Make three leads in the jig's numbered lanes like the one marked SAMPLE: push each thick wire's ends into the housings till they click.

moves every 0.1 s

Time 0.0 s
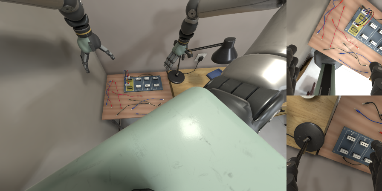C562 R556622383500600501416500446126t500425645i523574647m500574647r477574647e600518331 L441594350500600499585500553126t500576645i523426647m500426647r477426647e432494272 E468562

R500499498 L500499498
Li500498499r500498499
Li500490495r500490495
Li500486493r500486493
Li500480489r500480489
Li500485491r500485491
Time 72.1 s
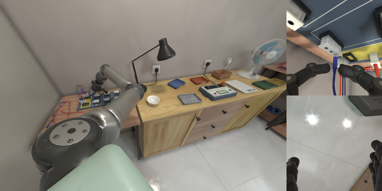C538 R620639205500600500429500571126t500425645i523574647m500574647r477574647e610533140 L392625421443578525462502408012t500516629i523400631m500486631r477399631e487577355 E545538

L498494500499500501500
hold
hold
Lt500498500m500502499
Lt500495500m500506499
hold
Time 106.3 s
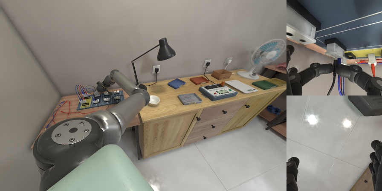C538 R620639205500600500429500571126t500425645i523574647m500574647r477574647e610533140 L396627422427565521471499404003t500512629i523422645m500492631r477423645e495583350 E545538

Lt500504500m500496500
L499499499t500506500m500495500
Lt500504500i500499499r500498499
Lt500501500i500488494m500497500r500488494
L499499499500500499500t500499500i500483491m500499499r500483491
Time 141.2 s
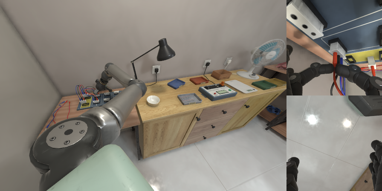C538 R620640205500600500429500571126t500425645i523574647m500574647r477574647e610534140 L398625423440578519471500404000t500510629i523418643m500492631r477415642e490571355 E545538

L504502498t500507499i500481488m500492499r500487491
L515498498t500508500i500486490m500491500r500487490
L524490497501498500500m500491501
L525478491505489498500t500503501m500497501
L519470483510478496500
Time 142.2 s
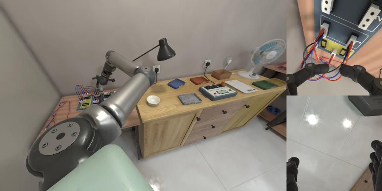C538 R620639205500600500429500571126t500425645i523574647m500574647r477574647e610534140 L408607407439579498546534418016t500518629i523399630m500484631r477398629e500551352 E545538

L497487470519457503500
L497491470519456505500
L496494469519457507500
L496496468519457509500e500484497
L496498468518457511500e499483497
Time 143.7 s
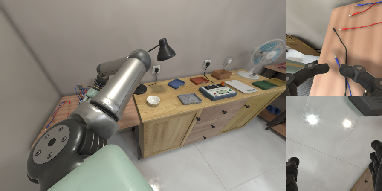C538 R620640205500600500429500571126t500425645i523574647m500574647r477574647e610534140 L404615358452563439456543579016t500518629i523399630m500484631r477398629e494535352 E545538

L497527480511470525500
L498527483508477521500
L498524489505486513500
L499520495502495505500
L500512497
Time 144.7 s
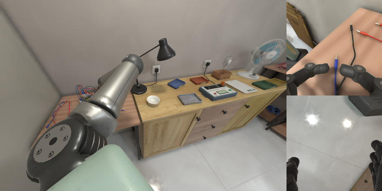C538 R620640205500600500429500571126t500425645i523574647m500574647r477574647e610534140 L403630350457557430421514560016t500518629i523399630m500484631r477398629e486541356 E545538

L493517490502501498500
L494516491502501499500
L495514494
L497510496
L498505498
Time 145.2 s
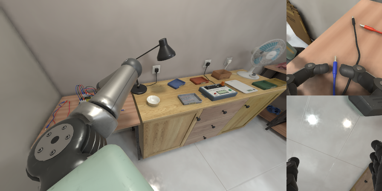C538 R620640205500600500429500571126t500425645i523574647m500574647r477574647e610534140 L400638346457559432422514561016t500518629i523399630m500484631r477398629e485545357 E545538

hold
L499502498500500499500t500497501m500504500
Lt500496501m500505500
Lm500505500
L500502498t500496500m500505500
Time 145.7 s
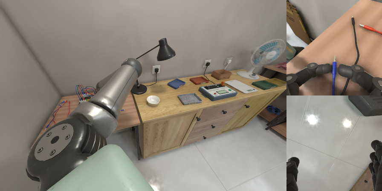C538 R620640205500600500429500571126t500425645i523574647m500574647r477574647e610534140 L400638347457560433422513562010t500515629i523399630m500488631r477397629e485545357 E545538

Lt500496500m500505500
Lt500496500m500505500
Lt500496500m500505500
Lt500501500m500501500
Lt500494496i500501500m500510493r500503503
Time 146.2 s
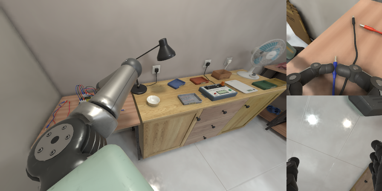C538 R620640205500600500429500571126t500425645i523574647m500574647r477574647e610534140 L400638346457560433422513561002t500512629i523399630m500493632r477397629e485545357 E545538

Lt500488493i500503503m500519486r500506505
L500502499t500484489i500506505m500525480
Li500506505r500506505
L500498499i500507505r500506505
L500491499t500484489r500506505
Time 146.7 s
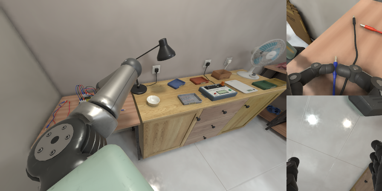C538 R620640205500600500429500571126t500425645i523574647m500574647r477574647e610534140 L400638346457560432422514561001t500512629i523406637m500493632r477400631e485545357 E545538

L499483499i500504503r500506505
L499479499t500486491i500501501m500521484r500506505
L500482499t500490494i500501500m500516489r500507505e503486496
L500491499t500492495i500501500m500514491r500507505e501492498
hold
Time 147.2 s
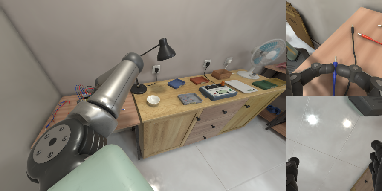C538 R620639205500600500429500571126t500425645i523574647m500574647r477574647e610533140 L400630346457560433422514562001t500512629i523413641m500493632r477410639e487539356 E545538

Li500504502r500504502
Li500505503r500501501
Li500505503r500501501
Lr500502501
L499498499500501499500r500500499
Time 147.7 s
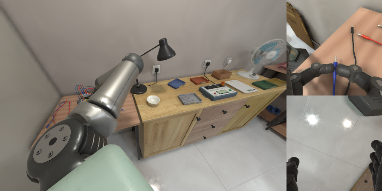C538 R620639205500600500429500571126t500425645i523574647m500574647r477574647e610533140 L400630346457560432422514562001t500512629i523418644m500493632r477413641e487539356 E545538

L496488497498506495500
L492476494496512489500
L488464491495519484500
L486455490493524481500t500491494m500515490r500494496
L485452491491529479500t500489493m500517488
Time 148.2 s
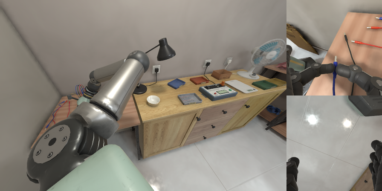C538 R620639205500600500429500571126t500425645i523574647m500574647r477574647e610533140 L396618344454564438442531575001t500512629i523419644m500493632r477417644e494536352 E545538

L485452495489533477500t500488492m500519486
L486454499487536477500t500486491m500522484r500495497
L487457503486538478500t500485489m500524481e507489493
L488460506485540479500t500484488m500526479e504490495
L489463508485541480500e502492497
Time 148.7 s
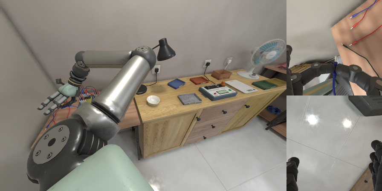C538 R620640205500600500429500571126t500425645i523574647m500574647r477574647e610534140 L388591344447573457524561576001t500512629i523419644m500493632r477412641e499531348 E545538

L493469511484542482500e503492496
L497475513484543484500
L503483515483544487500
L509490518483545488500
L516499520483545490500
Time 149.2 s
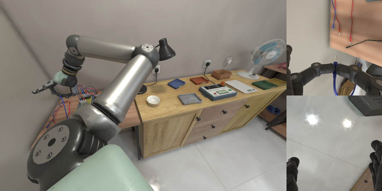C538 R620639205500600500429500571126t500425645i523574647m500574647r477574647e610534140 L389579353443579479580560510001t500512629i523419644m500493632r477412641e502529346 E545538

L521507522483545492500
L527515522483544495500e525516489
L531520522483542497500e528518486
L535524521484541499500
L538527520485540500500
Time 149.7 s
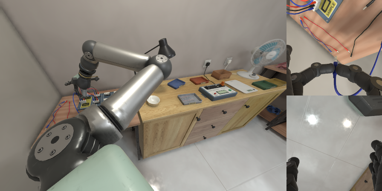C538 R620640205500600500429500571126t500425645i523574647m500574647r477574647e610534140 L404588365441581501559543431001t500512629i523419644m500493632r477412640e515539340 E545538

L541529517486537501500
L543531516486535503500
L543533517487534504500
L541534519488533505500e525529469
L535534527488532506500
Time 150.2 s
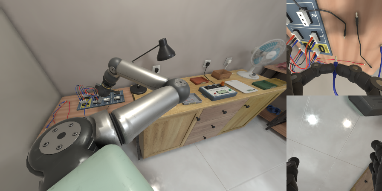C538 R620640205500600500429500571126t500425645i523574647m500574647r477574647e610534140 L428606375443580519498521402001t500512629i523419644m500493632r477412640e531556325 E545538

L524532536488530507500
L504527545491525506500
L485520551494519504500
L473515546496512503500
L469512535497508502500e471507531
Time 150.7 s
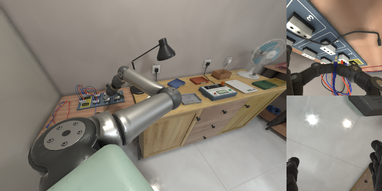C538 R620639205500600500429500571126t500425645i523574647m500574647r477574647e610533140 L429619399444578529457503410001t500512629i523419644m500493632r477412640e525567331 E545538

L472509521e477503523
L477506509e484502515
L486503502t500485489m500524481
Lt500488492i500501500m500519486r500501500
Lt500492495m500514491r500501501
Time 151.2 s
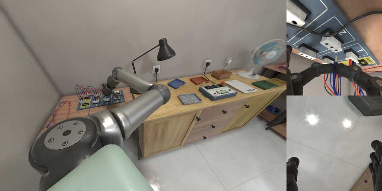C538 R620639205500600500429500571126t500425645i523574647m500574647r477574647e610534140 L419623405445578530454502411001t500512629i523419644m500493632r477412641e517569339 E545538

Li500501500
Li500502501r500498498
hold
L499500500i500502501r500500499
L499503500501500500500i500501500r500504502
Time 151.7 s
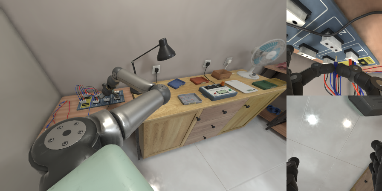C538 R620639205500600500429500571126t500425645i523574647m500574647r477574647e610534140 L419623405445578530454502411001t500512630i523422645m500493632r477413641e517569339 E545538

L499506500r500506503
L499508500r500507503
L498508500501500499500
L499507500r500504502
L499507500
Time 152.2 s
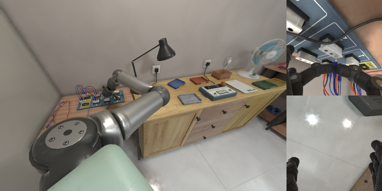C538 R620639205500600500429500571126t500425645i523574647m500574647r477574647e610534140 L419627405445578532454504411001t500512630i523422645m500493632r477421644e517571339 E545538

L500506500
L500505500t500490494m500516489
L499505500t500488493m500518487
Lt500487491m500521484
Lt500486490m500523482
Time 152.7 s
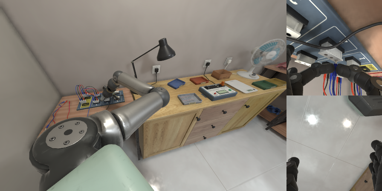C538 R620640205500600500429500571126t500425645i523574647m500574647r477574647e610534140 L419628405445578532454504411001t500512630i523422645m500493632r477422645e517572339 E545538

Lt500484489m500525480
Lt500485490m500523482
Lt500490494i500501500m500516489
Lt500497498i500501500m500506497
L499499500t500501500i500499500m500501500
Li500499500m500499500
Lt500501500
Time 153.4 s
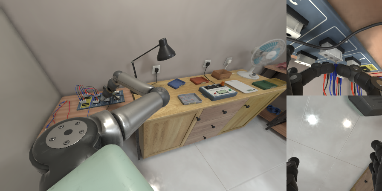C538 R620639205500600500429500571126t500425645i523574647m500574647r477574647e610534140 L419628405446578532454504411002t500513630i523422645m500493632r477422645e517572339 E545538

Lt500502500m500498500
Lt500504500i500499499m500496500r500498499
Lt500505499i500487493m500493499r500487493
Lt500503499i500486492r500486492
Lt500500499i500486492r500486492
Lt500499500i500488491r500487491
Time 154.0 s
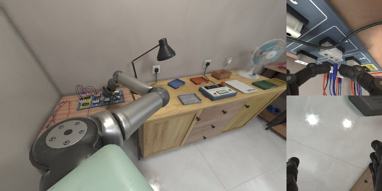C538 R620639205500600500429500571126t500425645i523574647m500574647r477574647e610533140 L419628405446578532454504411013t500517629i523411639m500487631r477411639e517572339 E545538

Li500489492r500489492
L499499500r500493494
L498495500499500501500i500496496m500500499r500496496
L497490500498500501500
L496488500498500501500i500499499r500496496
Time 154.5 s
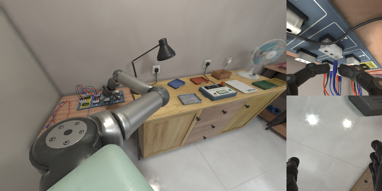C538 R620639205500600500429500571126t500425645i523574647m500574647r477574647e610534140 L419626405445578530454502411012t500516629i523400632m500486630r477401633e517571339 E545538

L496489500i500498498r500496496
L497494500499500500500r500496496
Li500496496
Li500496496
Lt500498500i500496497m500501500
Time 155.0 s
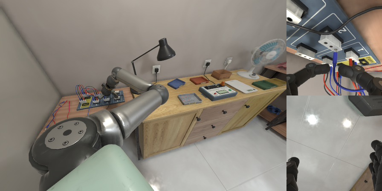C538 R620639205500600500429500571126t500425645i523574647m500574647r477574647e610534140 L418623406444578529454500411012t500516629i523401632m500486630r477402633e516570340 E545538

Lt500495500m500505500
hold
Lt500496500m500505500
Lt500496500m500505500
Lt500496500m500505500
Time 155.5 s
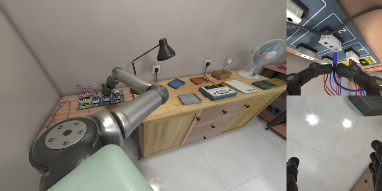C538 R620639205500600500429500571126t500425645i523574647m500574647r477574647e610534140 L418623406444578529454500411002t500511629i523397629m500491630r477402633e516570340 E545538

Lt500496500m500505500
Lt500500499m500501500
Lt500497497i500502502m500506496r500497497
L499502500t500496497i500504503m500507496r500498498
L499503500r500498499
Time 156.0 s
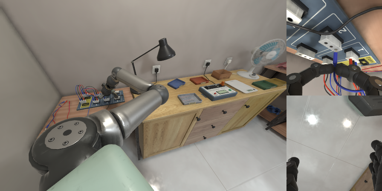C538 R620639205500600500429500571126t500425645i523574647m500574647r477574647e610534140 L418623406444578529454500411000t500510629i523399631m500493631r477403634e516570340 E545538

L500505499i500503502
L501507499t500495497i500504503m500508496r500499499
L501508499t500494497i500504503m500509495r500501501
L499508500i500504503r500503502
L498508500t500494497i500504503m500510494r500503502
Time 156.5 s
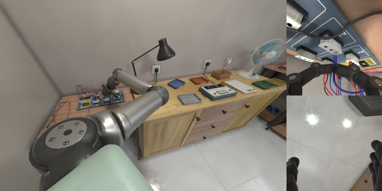C538 R620640205500600500429500571126t500425645i523574647m500574647r477574647e610534140 L418625406444578529454500411000t500510629i523405635m500493631r477402634e516571340 E545538

L497509500t500493496m500511493
L497510501i500503502m500512493r500504503
L497510501
L497510501t500492496i500502502m500514492r500505503
hold
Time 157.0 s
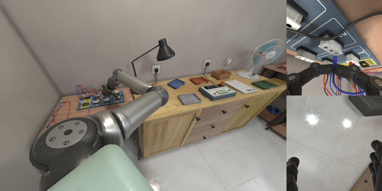C538 R620640205500600501429500571126t500425645i523574647m500574647r477574647e610534141 L418625406444577530454501411000t500509628i523408638m500492630r477408638e516572340 E545538

Lt500491496i500503502m500515492r500503502
Lt500491495i500502501m500516491r500502501
hold
L497508500t500490495i500502501m500518490r500502502
L497505500
L497503500t500489494i500503502m500519488r500503502
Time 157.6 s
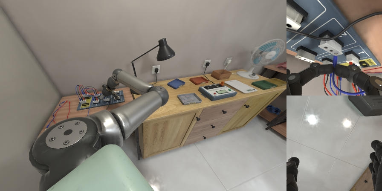C538 R619640205500600500429500571126t500425645i523574647m500574647r477574647e610534141 L418625406444577530454501411000t500509628i523412640m500492630r477411640e516571340 E545538

L497501500t500488493i500503502r500501500
L497499500i500503502m500520487e500495501
L497497500i500503501m500521486r500501501
Lt500487492i500502501m500522485r500504502
hold
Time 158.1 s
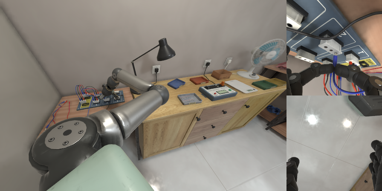C538 R620640205500600500429500571126t500425645i523574647m500574647r477574647e610534140 L418625405444578529454500411000t500509629i523416642m500493631r477414642e516570340 E545538

L499500499t500486491i500502501m500521484r500502501
L502503499m500519486r500502501
L502504499t500487491i500503501m500520485r500502501
L499504500m500521484r500503501
L498504500t500486491i500502501r500503501
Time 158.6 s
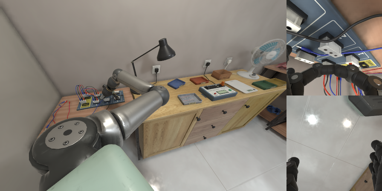C538 R620640205500600500429500571126t500425645i523574647m500574647r477574647e610534140 L419626405444578529454500411000t500507628i523419644m500496629r477419644e516571339 E545538

L497504500t500486490i500502501m500522483
L497504500t500488491i500505502m500519485r500505502
L498503500t500492494i500507503m500514490r500507503
L499502500t500496496i500507503m500508494r500507503
Lt500500499i500507503m500502498r500507503
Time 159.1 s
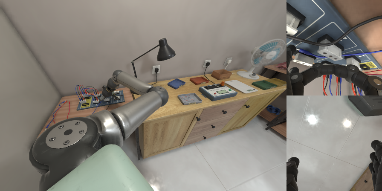C538 R620640205500600500429500571126t500425645i523574647m500574647r477574647e610534140 L418628406444578529454500411000t500507628i523426646m500496629r477426647e516572340 E545538

Lt500502500i500501500m500499500r500501500
Lt500502500i500492497m500499500r500492496
Li500486494r500486494
Li500486494r500486494
Lt500494496i500490494m500510493r500489495
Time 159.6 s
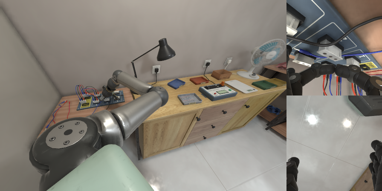C538 R620640205500600500429500571126t500425645i523574647m500574647r477574647e610534140 L418628406444578529454500411000t500510628i523417643m500494630r477417642e516572340 E545538

Lt500488491i500496498m500518486r500496498
Lt500488491i500503502m500518485r500503502
Lt500493495i500507504m500512492r500507504
Lt500497498m500506496r500507504
Lt500501500i500507504m500500501r500507504
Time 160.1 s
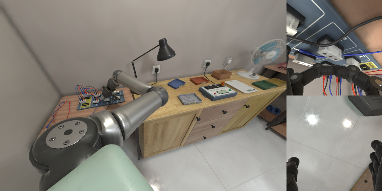C538 R620640205500600500429500571126t500425645i523574647m500574647r477574647e610534140 L418628406444578529454500411000t500508626i523418644m500496627r477418644e516572340 E545538

Lt500503501i500505502m500496502r500504502
Lt500503501i500499499r500498498
Li500494496r500493496
Lt500496498i500490494m500507496r500491495
Lt500504502i500481487m500496502r500482488
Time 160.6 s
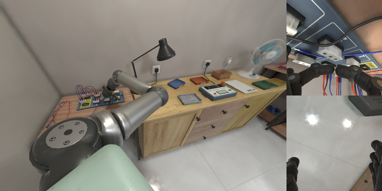C538 R620640205500600500429500571126t500425645i523574647m500574647r477574647e610534140 L418628406444578529454500411000t500511627i523416642m500494629r477415642e516572340 E545538

Lt500500502i500481487m500499502r500482487
Lt500499502m500499502
hold
Lt500497500m500502500
Lt500500499m500500499
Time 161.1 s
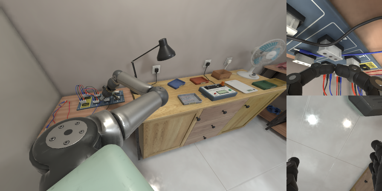C538 R620640205500600500429500571126t500425645i523574647m500574647r477574647e610534140 L418628406444578529454500411000t500510629i523398629m500493631r477398629e516572340 E545538

Lt500494496i500503503m500510493r500502502
Lt500489492i500506505m500518486r500505504
Lt500487491i500506505m500520485r500507506
Lt500492495i500506505m500513491r500506505
Lt500497497i500506505m500508495r500506505
